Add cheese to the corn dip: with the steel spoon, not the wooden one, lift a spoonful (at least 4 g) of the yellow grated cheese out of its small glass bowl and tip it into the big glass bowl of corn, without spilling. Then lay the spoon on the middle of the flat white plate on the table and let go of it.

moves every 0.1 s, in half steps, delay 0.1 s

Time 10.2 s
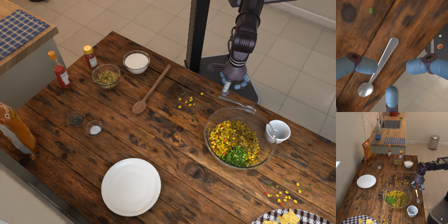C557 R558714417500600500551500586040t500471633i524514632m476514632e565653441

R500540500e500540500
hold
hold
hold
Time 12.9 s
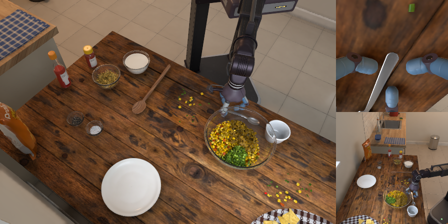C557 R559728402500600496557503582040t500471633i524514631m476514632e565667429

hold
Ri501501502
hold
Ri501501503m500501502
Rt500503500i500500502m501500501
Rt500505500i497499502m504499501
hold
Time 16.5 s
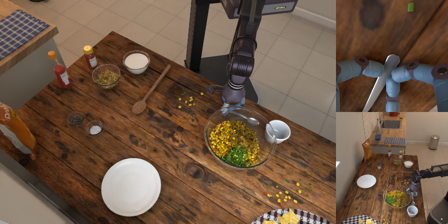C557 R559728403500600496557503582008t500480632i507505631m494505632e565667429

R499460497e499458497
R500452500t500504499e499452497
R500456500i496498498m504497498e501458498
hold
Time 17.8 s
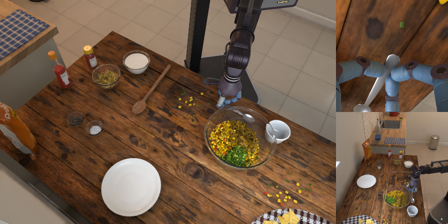C557 R550720406500600496558503581006t500481633i507504632m494504632e556659433

R392500550500536500500
R395500547500540500500
R403500542500542500500
R412500539500542500500
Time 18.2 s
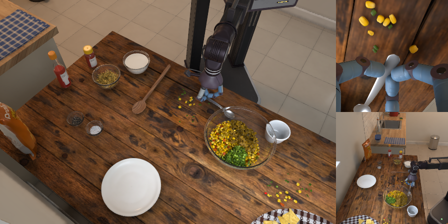C557 R533720414500600496572503569006t500481633i507504632m494504632e542659440

R431500531502534501500
R449500523502526501500
R471500513
hold
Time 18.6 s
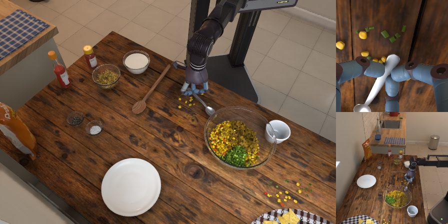C557 R522720419499600497584502555006t500481633i507504632m494504632e535659443

R495500501
hold
hold
R500500500
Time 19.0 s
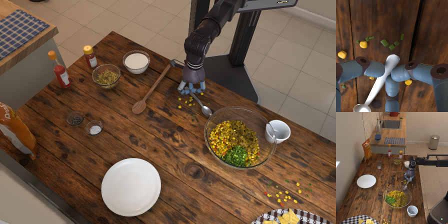C557 R521720419499600497584503554006t500481633i507504632m494504632e534659443

R500496500
R500484500e501484503
R500466500e501466503
R500446500e501452503
R500430500e502442504
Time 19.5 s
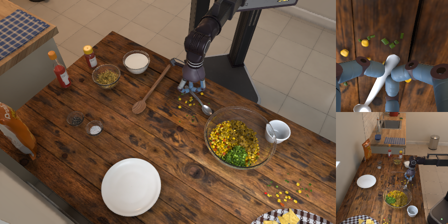C557 R521716419499600497584503554006t500481633i507504632m494504632e534655443

R500424500e502438504
R500426500e502438504
R500426500e501438503
R500434500e502438501
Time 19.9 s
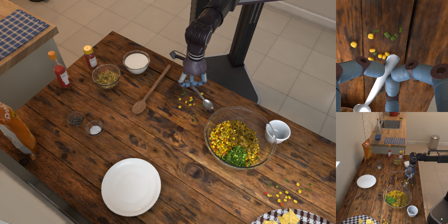C557 R521707419499600497584503554006t500481633i507504632m494504632e534645443

R502450501e502452501
hold
hold
hold
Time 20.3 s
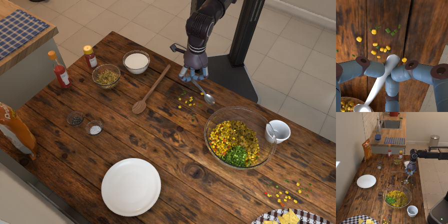C557 R521700420499600497584503554006t500481633i507504632m494504632e534639443

hold
R495500497499508497500
R489500496499520495500
R476500490498538487500
R466500487499556483500
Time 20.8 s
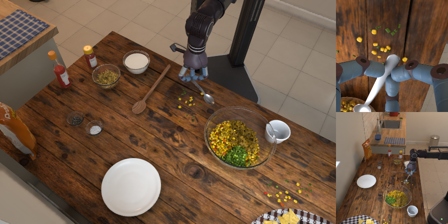C557 R520700419500600497587501549006t500481633i507504632m494504632e532639443

R456498483500568477500
R452496483501576475500
R446494485505580473500
R445492486505580473500
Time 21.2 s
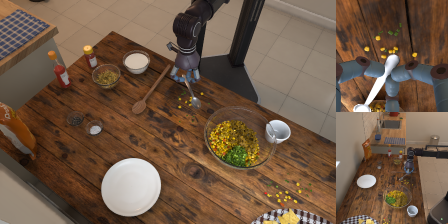C557 R514700417511599495598490515006t500481633i507504632m494504632e520639441

R443490487507580472500
R443488487508580470500
R440486488509580468500
R437484488511578469500
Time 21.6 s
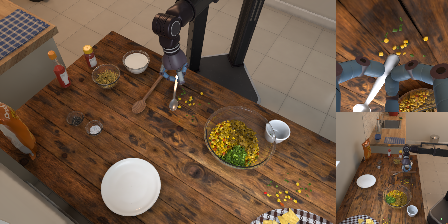C557 R506699414523597491592475471006t500481633i506504632m494504632e505639440

R433484491514578469500
R432482492515578467500
R430480493516578465500
R429478495517576464500
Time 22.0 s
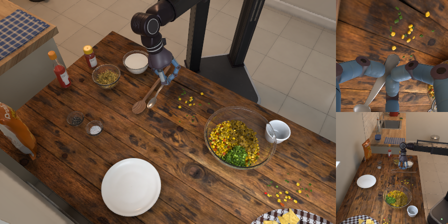C557 R496696413535593485566464434006t500481633i506504632m494504632e489639441

R427476498520574463500
R423476501522574462500
R422474502522572462500
R418472505523572460500
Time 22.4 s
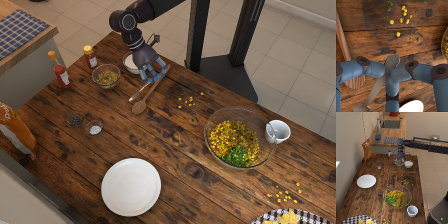C557 R484692412546586478526464411006t500481633i506504632m494504632e472639443

R416470508524570459500
R414468512525570457500
R410466514527568455500
R409464516528566454500
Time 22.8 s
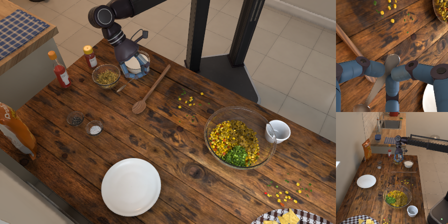C557 R471687413554578470483475405006t500481633i506504632m494504632e455639448

R409464520528562454500
R412466522528558456500
R427472522524546463500
R446478517517534471500
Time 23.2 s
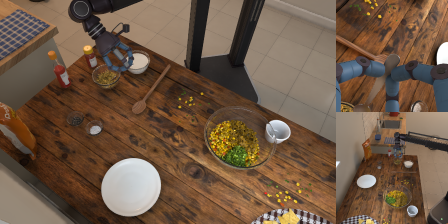C557 R457682416561569461448498414006t500481633i506504632m494504632e439639454

R468486511510520483500
hold
hold
hold
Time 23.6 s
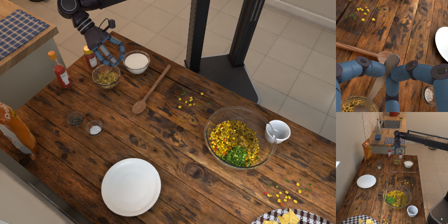C557 R452679418563565458439508421006t500481633i506504632m494504632e434639457

hold
R500504500
R500518500e500518500
R500536500e501536498
R500556500e502550497
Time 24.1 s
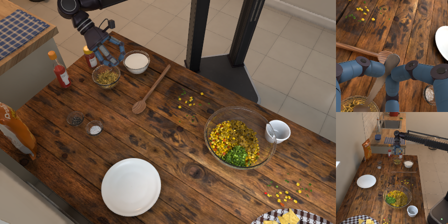C557 R452681418563565458439508421006t500481633i506504632m494504632e434641457

R500568500e504558498
R501570498e504562498
R501564498e501562498
R500550500e497554501
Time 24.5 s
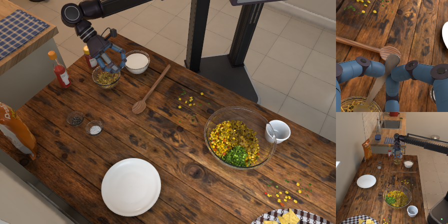C557 R452691418562566458439508421006t500481633i506504632m494504632e435651456

R500530500
hold
hold
hold
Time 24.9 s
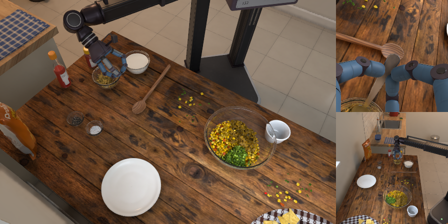C557 R452695418563565458439508421006t500481633i506504632m494504632e434655457

hold
R500510500504500505500
R500522500509500512500
R500540500517500522500
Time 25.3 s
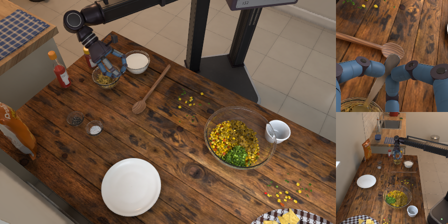C557 R452696418561567459439508421006t500481633i506504632m494504632e435655456

R497550501523500528500
R492556505527500532500
R487554511528500535500
R482546515525500533500
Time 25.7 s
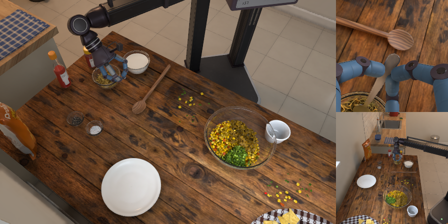C557 R451705418550581469437509423006t500481633i506504632m494504632e441655452

R481534517520500526500
R484522511513500517500
hold
hold
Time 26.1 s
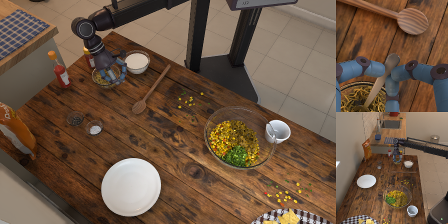C557 R448709421540589477436508423006t500481633i506504632m494504632e444655449

hold
hold
hold
hold
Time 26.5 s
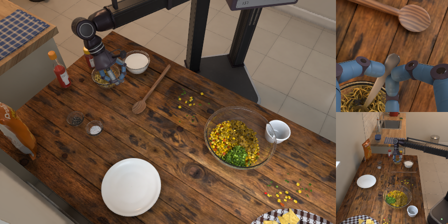C557 R447710421539589477436508423006t500481633i506504632m494504632e444655449

hold
R500498500
R500494500
R500488500
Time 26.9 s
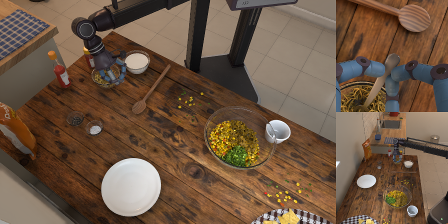C557 R448709421539589477436508423006t500481633i506504632m494504632e444655449

R500484500
R500486500
hold
hold
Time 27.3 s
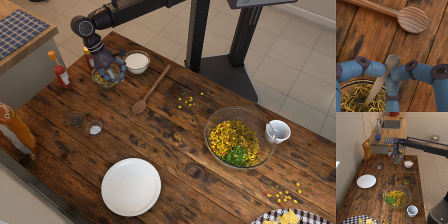C557 R447707421539589477436508423006t500481633i506504632m494504632e444653449

hold
hold
hold
R499508502505500508500
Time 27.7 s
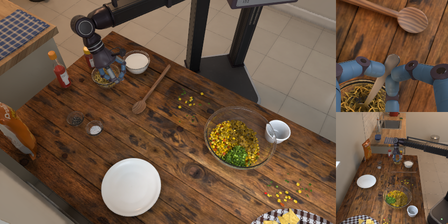C557 R447707421539589477436508423006t500481633i506504632m494504632e444653450

R499516502511500513500
R503520499517500519500
R504520498516500521500
R504514498513500517500
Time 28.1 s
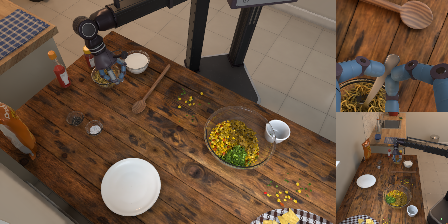C557 R447710421532593483436508424006t500481633i506504632m494504632e448653447

hold
R500504500
hold
hold
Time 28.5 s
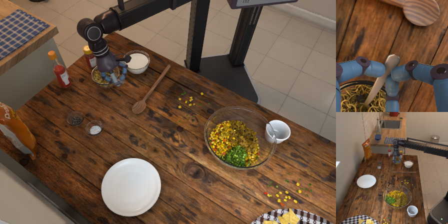C557 R447711421528595486435508424006t500481633i506504632m494504632e450653445

hold
hold
R501496498
R501492498
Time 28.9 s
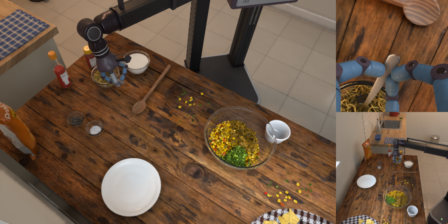C557 R447711421528595486435508424006t500481633i506504632m494504632e450652445

hold
R500494500
hold
hold
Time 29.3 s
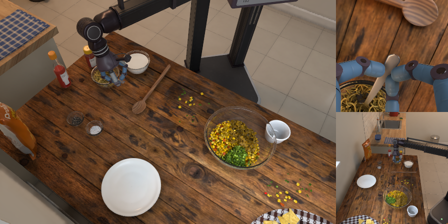C557 R448710421528595486435508424006t500481633i506504632m494504632e450652445

hold
R498502503502500504500
R498506503507500509500
R499512502515500518500
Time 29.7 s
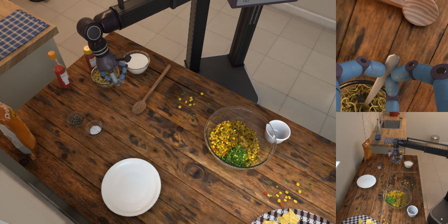C557 R447710421527595487435507424006t500481633i506504632m494504632e451652445

R501514498520500526500
R506514494526500531500
R511510493528500535500
R517506487528500535500
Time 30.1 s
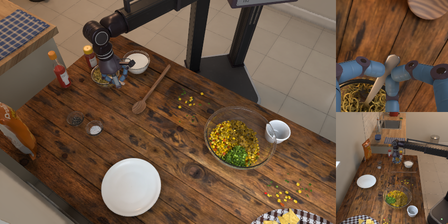C557 R447713421512599498434507425006t500481633i506504632m494504632e459652438

R525500482528500535500
R527494479528500535500
R527490479526500534500
R522488483522500529500
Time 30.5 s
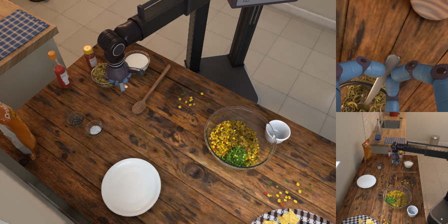C557 R451712418493599513433506426006t500481633i506504632m494504632e472652428

R517488487517500522500
R510492492511500513500
hold
hold
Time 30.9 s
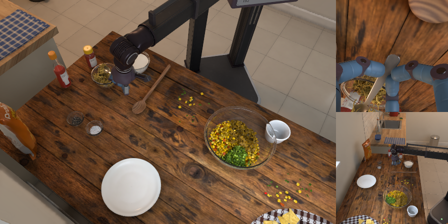C557 R452711417484596521433505426006t500481633i506504632m494504632e479652423

hold
hold
hold
R500492500e502492501
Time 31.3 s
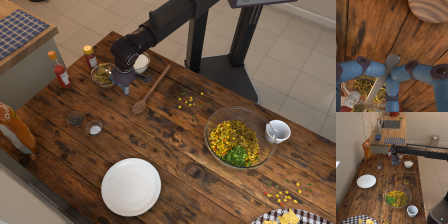C557 R452711417484596521433505426006t500481633i506504632m494504632e479652423

R500478500e502478501
R500458500e502462501
R502440501e503448499
R502428501e504440498
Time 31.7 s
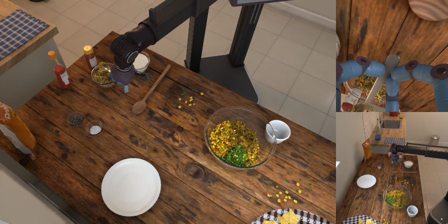C557 R452706417484596521433505426006t500481633i506504632m494504632e479647423

R500426500e505438496
R500430500e501438498
R500442500e498440503
R500460500e497460505
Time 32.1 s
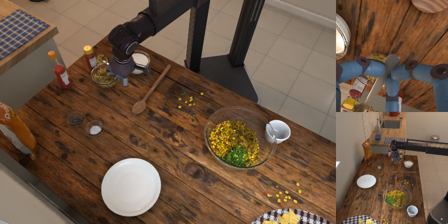C557 R452696417483596522433505426006t500481633i506504632m494504632e479637422

R500480500
hold
hold
hold
R500502496497504498500
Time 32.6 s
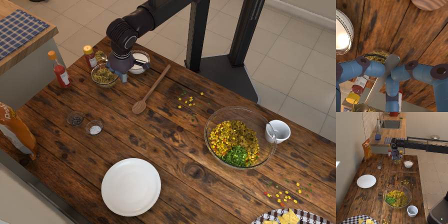C557 R452693417484596521433505426006t500481633i506504632m494504632e479634423

R496504491494508494500
R492508482488514486500
R485510475482520480500
R480510472478526475500
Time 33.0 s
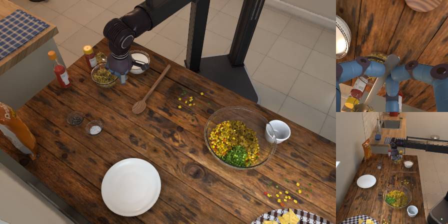C557 R452695415490598517429505430006t500481633i506504632m494504632e475634423

R476508470473530475500
R473504470471530474500
R471500474470530475500
R468496479470530475500
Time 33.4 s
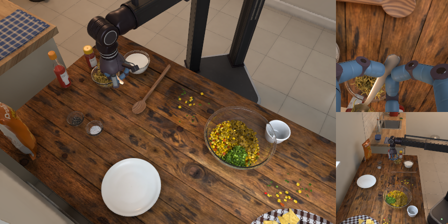C557 R448696410506600502419506442006t500481633i506504632m494504632e463634426

R468492483469530477500
R467488485467530478500
R467484490466530480500
R466480494465530481500
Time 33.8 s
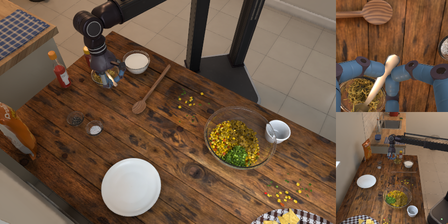C557 R443694406517597483411507455006t500481633i506504632m494504632e452634433

R466474498465532484500
R467470501464532486500
R466466506463532488500
R469464509463530488500
